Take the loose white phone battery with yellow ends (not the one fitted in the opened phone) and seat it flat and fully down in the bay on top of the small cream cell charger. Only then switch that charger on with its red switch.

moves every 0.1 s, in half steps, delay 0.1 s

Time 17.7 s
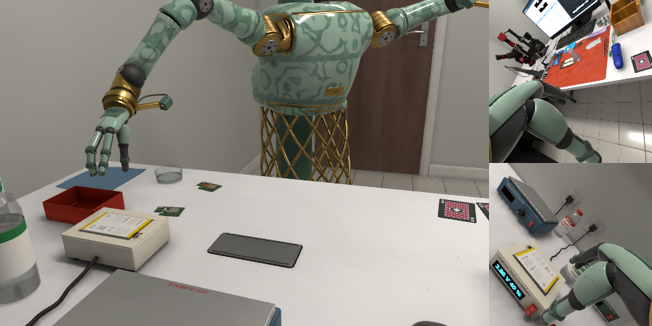C519 R439554412495596472484472405077t513495605i518583606m504585605e476482469 L653522473500600500460500592081t513510603i518411604m503411605e651486549

Rt499500500i500502499
hold
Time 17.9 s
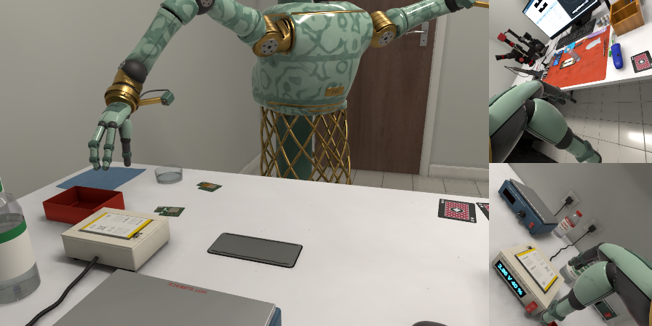C519 R440554413495596473484472405075t513495605i518580607m504584605e476482469 L653522473500600500460500592081t513510603i518411604m503411605e651486549

hold
hold
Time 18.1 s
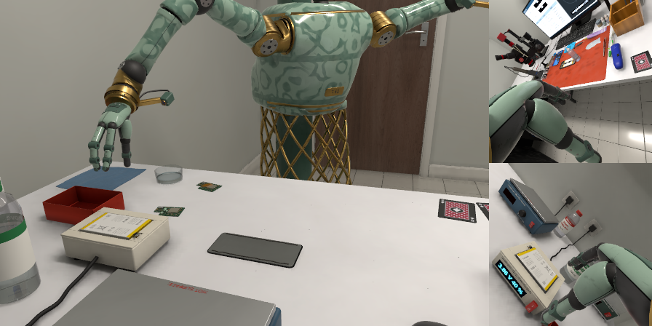C519 R439554413496596473484472405075t513495605i518580607m504584605e476482469 L653522473500600500460500592081t513510603i518411604m503411605e651486549

hold
R505498503
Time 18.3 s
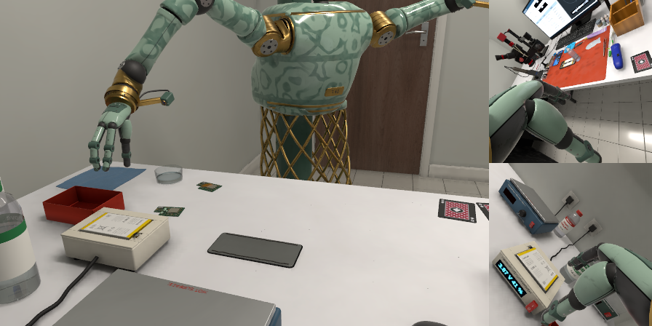C519 R440554413496596473484472405075t512495605i517580607m504584605e476482469 L653522473500600500460500592081t513510603i518411604m503411605e651486550

R508498504
hold
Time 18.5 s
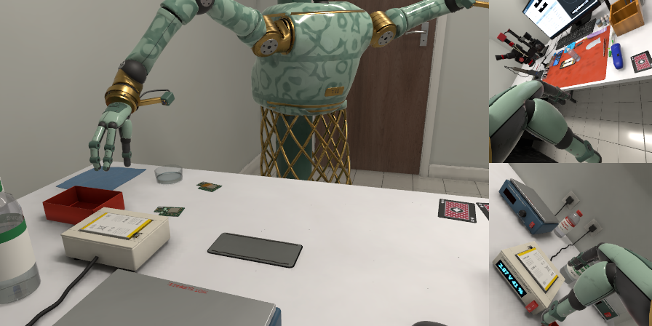C519 R440554413496596473484473405075t512495605i517580607m504584605e476481469 L653522473500600500460500592081t513510603i518411604m503411605e651486550

hold
hold
